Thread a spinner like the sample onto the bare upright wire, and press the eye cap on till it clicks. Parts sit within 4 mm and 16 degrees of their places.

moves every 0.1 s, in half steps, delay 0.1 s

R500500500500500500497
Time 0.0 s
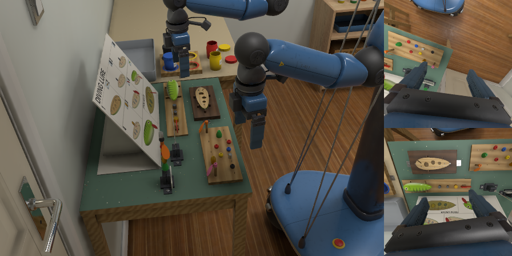C538 R479653525500600500527500404094e554609550 L524653438500600500527500404094e598618454

R504498497499494502500 L501502494500498500500
R511496492500482504491 L504504484500496500500
R522496482500464509500 L509510469500492500500
R533496474502446514493 L515516452500486500500
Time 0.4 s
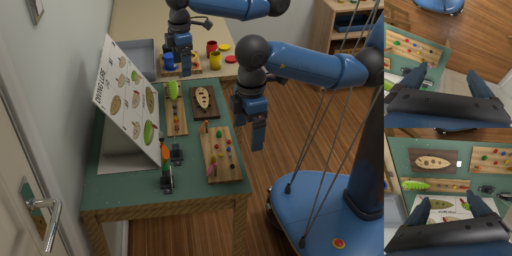C538 R481653524498600500537501407085e555610549 L524654435500600500529500404094e599618454

R538494468503436517500 L521518439500482500500
R542494465505432516493 L527516428500480500500
R542494465508430515500 L530510423500478500500
R542494465510430516493 L535504421500476500500
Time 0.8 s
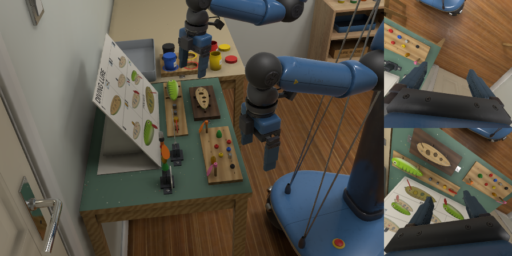C538 R489652516486599499576510436071e566615550 L529658421500600501542500409094e601618450

R542494465512430517500 L538500423497476501500
R542494465514430516494 L539500426498478499500
R544494466517430515500 L539500435500480500500
R544494466520430514493 L537498445500482500500
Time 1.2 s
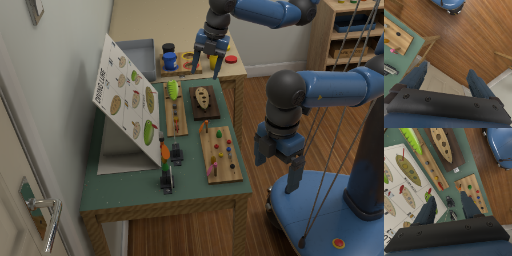C538 R499650509474597497596525486058e577619551 L537658404500600500558500418094e603618446

R542494465520430514500 L530498459498486499500
R544494466521432513494 L521500472498492499500
R544494466523432512500 L512500486500496500500
R544494466525432513494
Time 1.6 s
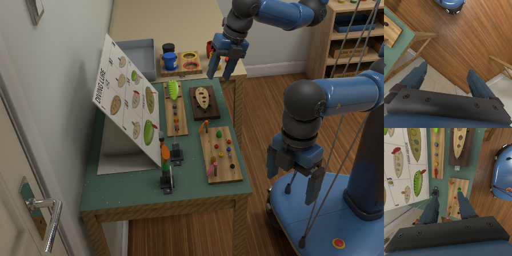C538 R509649501465594497585533541045e585621552 L543658396500600500565500424094e605618443

R544492466525434513500
R544492466528434512495
R544494466529434510500
R547494465529434510495
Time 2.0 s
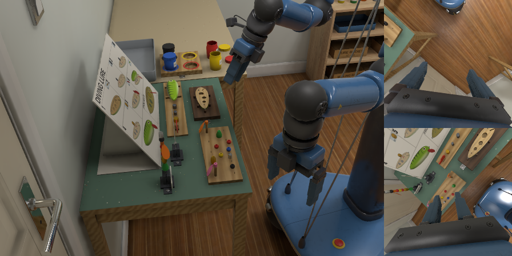C538 R518648493458591496549526583034e590622553 L544658395500600500565500424094e605618443

R545494464529436510500
R541494467530438508500
R535496475526450506500
R525496481518464504500
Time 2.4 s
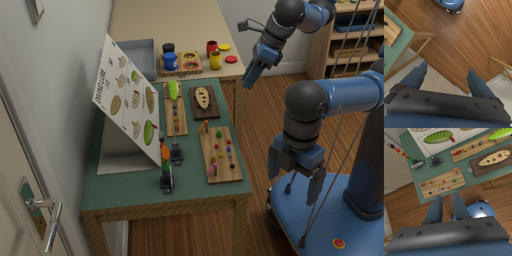C538 R528646486454589495502506600029e593622553 L544658395500600500565500424094e605618443

R513498488510480503500
R504498497502494501497
R500500500500500500497
R500500500500500500497
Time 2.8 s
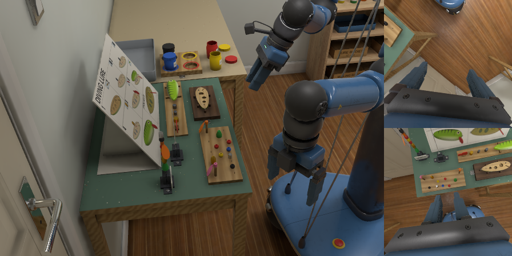C538 R531646484453588495489500599028e593622553 L544658395500600500565500424094e605618443

hold
hold
R500502500 L500502500
R500512500e500512500 L500512500e500512500
R500528500e500528500 L500526500e500528500
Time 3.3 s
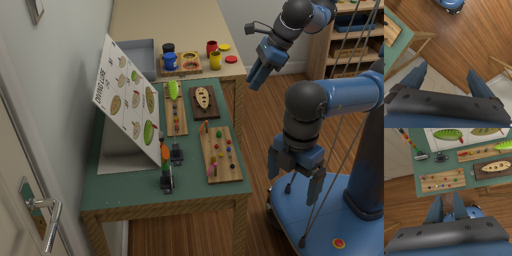C538 R531646484453588495489500599026e593622553 L543658395500600500565500424094e605618443

R500540500e500538500 L500540500e500540500
R500544500e500542500 L500544500e502542501
R500540500e500542500 L500542500e500542500
R500530500e499538497 L500530500e498538499
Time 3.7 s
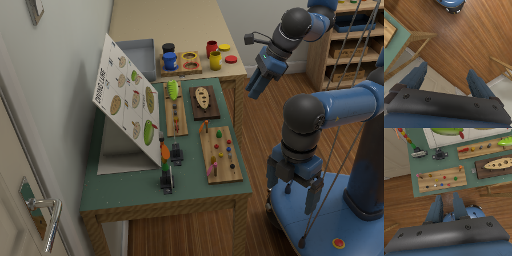C538 R531655484453588495489500599026e593630553 L544667395500600500565500424094e605626443

L500512500
hold
hold
hold
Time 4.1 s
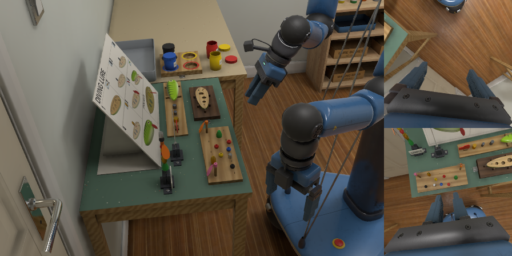C538 R530658483453588495489500599026e593634553 L543671395500600500565500424094e605630443

hold
R489514504
R476528508
R461544512
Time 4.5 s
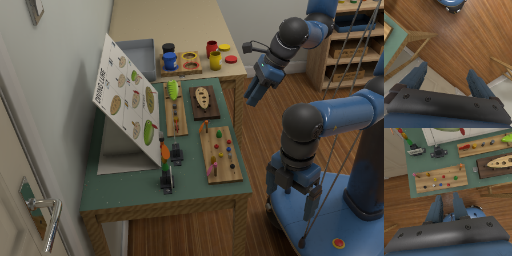C538 R529661484453588495489500599026e593634553 L543671395500600500565500424094e605630443

R447558516
R440566517
R438568516
R440566517
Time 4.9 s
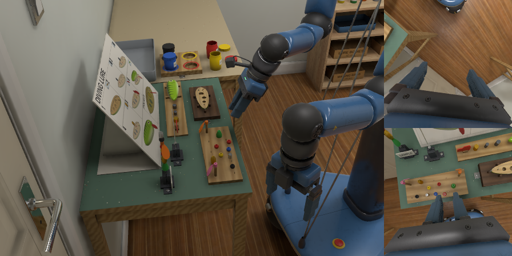C538 R517674487453588495489500599026e592634554 L543671395500600500565500424094e605630443

R445562517
R461550512
R477534506
R490520502
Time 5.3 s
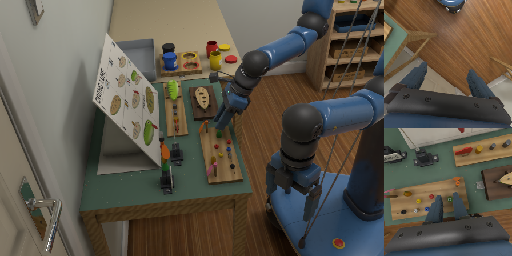C538 R506686490453588495489500599026e588634552 L543671395500600500565500424094e605630443

R499510502
hold
hold
R500500500
hold
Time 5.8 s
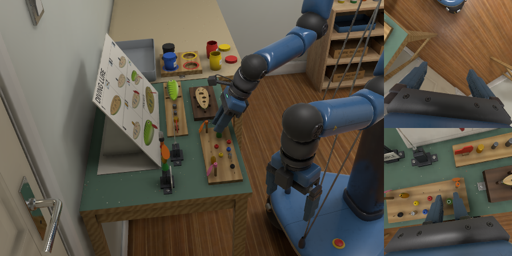C538 R506689491453588495489500599026e588634552 L543671395500600500565500424094e605630443

hold
R500506500
R500514500
R500522500
R500526500
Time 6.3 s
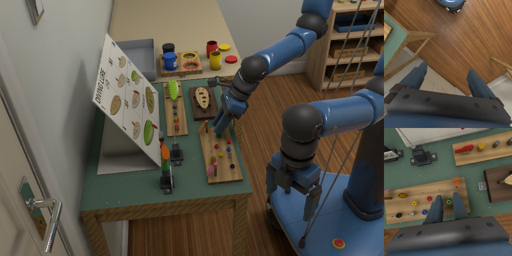C538 R506690491453588495489500599026e588634552 L543671395500600500565500424094e605630443

R502524501
R500518500
hold
hold
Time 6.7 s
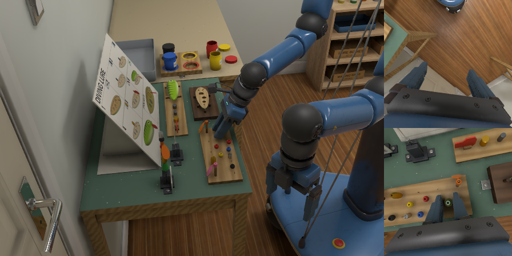C538 R506695491453588495489500599026e587634551 L543671395500600500565500424094e605630443

R503500499500500500489
hold
R500500500
hold
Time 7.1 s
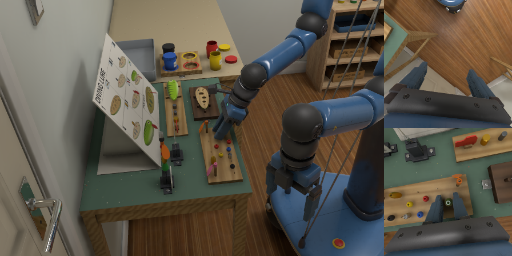C538 R506696490453588495489500599026e587633551 L543671395500600500565500424094e605630443

hold
hold
hold
R500498500500500500496
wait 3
R500482500
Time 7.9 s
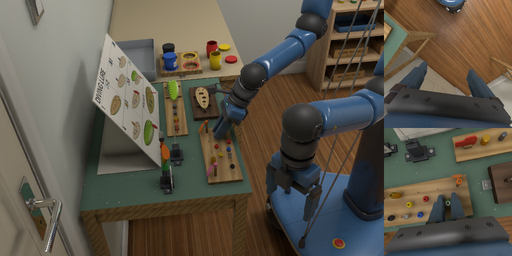C538 R506696490453588495489500599018e587633551 L543671395500600500565500424094e605630443

R500462500
R498438499
R492418494
R480412486
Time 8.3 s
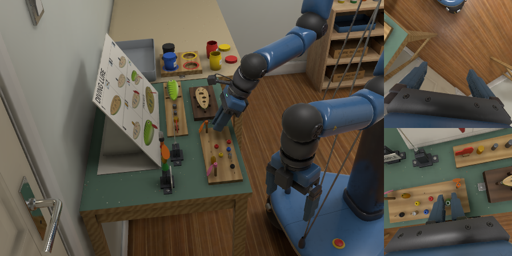C538 R505685490453588495489500599018e588634552 L543671395500600500565500424094e605630443

R469416478
R461418471
R457420470
R455422469
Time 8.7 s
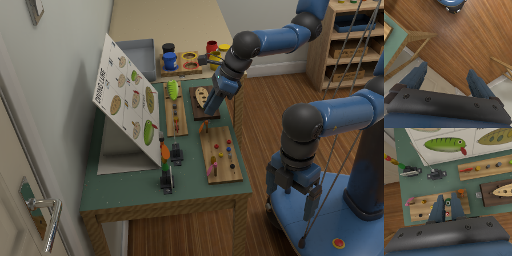C538 R498666485453588495489500599018e581631545 L543671395500600500565500424094e605630443

R455424469
R451432464
R447448462
R453472468
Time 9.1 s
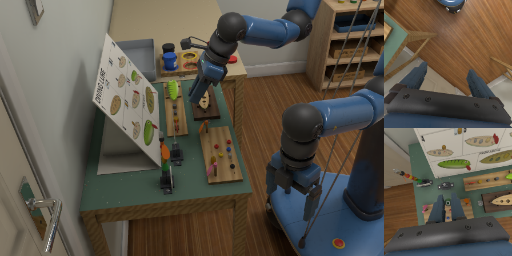C538 R487651477453588495489500599018e570625535 L543671395500600500565500424094e605630443

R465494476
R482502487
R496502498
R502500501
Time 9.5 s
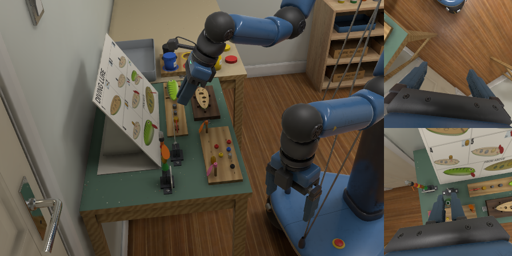C538 R481649473453588495489500599018e563620529 L543671395500600500565500424094e605630443

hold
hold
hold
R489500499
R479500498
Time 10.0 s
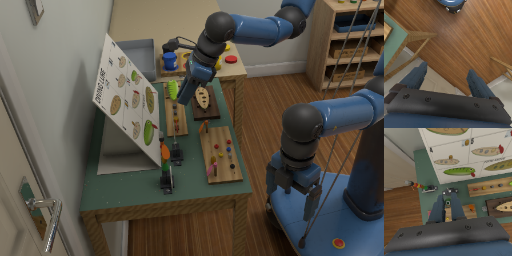C538 R481649473453588495489500599018e563620529 L543671395500600500565500424094e605630443

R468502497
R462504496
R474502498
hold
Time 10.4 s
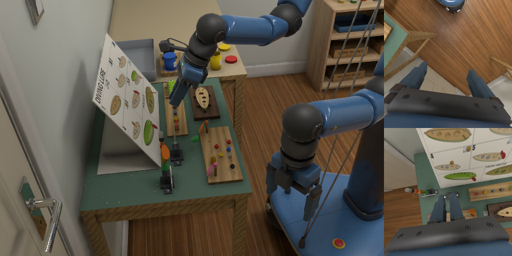C538 R474650472453588495489500599014e559617527 L543671395500600500565500424094e605630443

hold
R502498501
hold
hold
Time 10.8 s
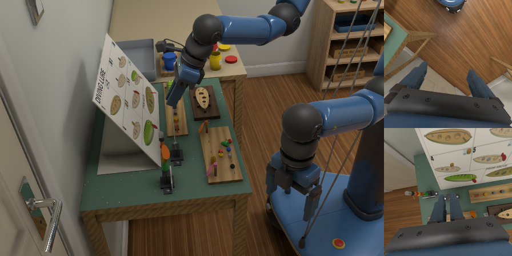C538 R473650472453588495489500599014e558616527 L543671395500600500565500424094e605630443

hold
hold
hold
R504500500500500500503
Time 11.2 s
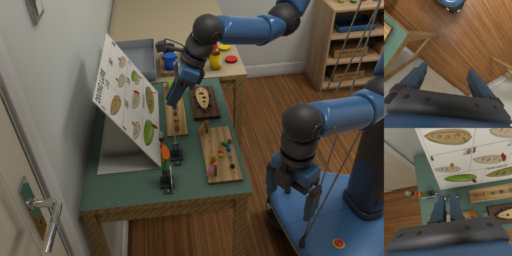C538 R473650472453588495489500599014e558616527 L543671395500600500565500424094e605630443

R517502502500500496500
R536508504499500493505
R561518508502498487500
R580530513503496481506
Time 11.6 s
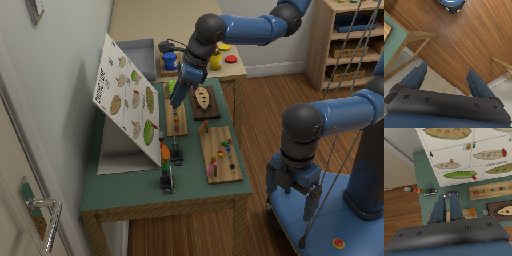C538 R477651472456589495489500599014e560618528 L543671395500600500565500424094e605630443

R586544516502494479500
R580556518503494477500
R574564521505492476500
R568568521505490476500
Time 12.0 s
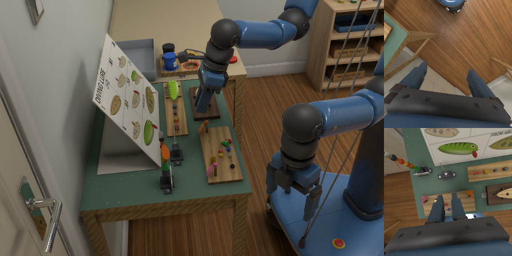C538 R495660476470595495485500599020e568624533 L544671395500600500565500424094e605630443

R567570522504488473500
R567570522504488473500
R561570521505490476500
R554570518505492480500
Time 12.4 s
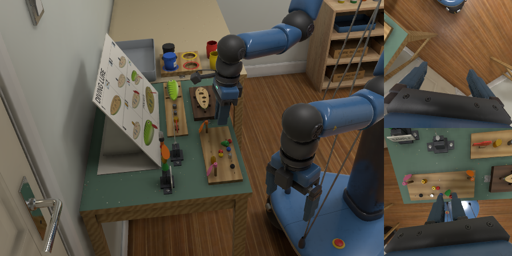C538 R510676481490599497477500597020e573627538 L543671395500600500565500424094e605630443

R535558511504496488500
R513542504501498494500
R504524502
R500510500
